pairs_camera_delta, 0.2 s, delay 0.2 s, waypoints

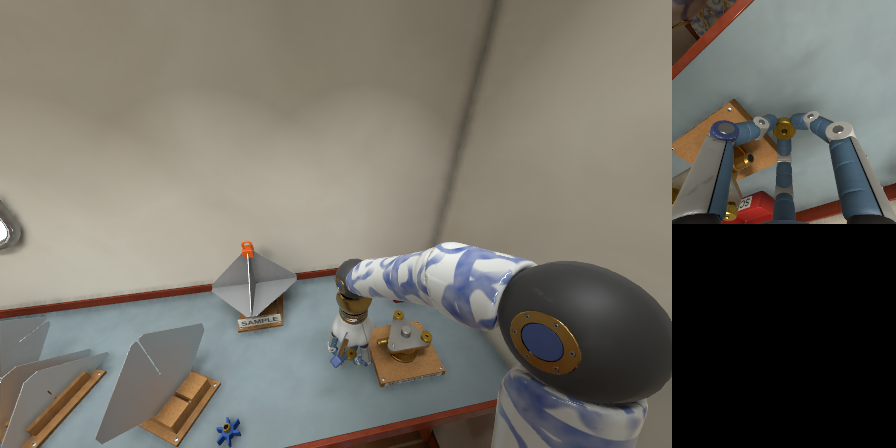R 38 315 619, 1 84 54, -60 -43 68, 19, tips 0 -17 146, 15 8 146, -15 9 145. Base. Camera 669, 0 -84 -54

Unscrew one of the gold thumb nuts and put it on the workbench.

position x=+0 y=+38 z=+24 rotation rx=+0.0 ry=+11.9 rz=+7.5 grip=-14 thumb thumb_x=+0 thumb_y=+21 thumb_z=-12 index index_x=-27 index_y=-17 index_z=-20 middle middle_x=+25 middle_y=-15 middle_z=-17 | base forward=+1 left=+0 turn_left=+0.0
